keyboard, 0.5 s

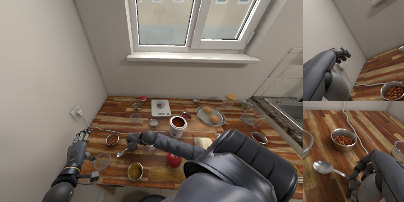R -137 655 297, -27 94 -21, -62 0 79, 0, tips 18 35 106, 19 53 108, 6 44 65, -10 42 58, -22 42 52. L -302 509 247, -2 76 65, 24 64 -73, 96, tips 15 23 117, 21 -117 117, 4 -117 118, -13 -118 115, -27 -112 97. Base. Head -37 41. Camera 682, 0 66 75, 100 0 0

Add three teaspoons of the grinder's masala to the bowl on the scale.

R> d12 r78 w34 i3 q2 l2
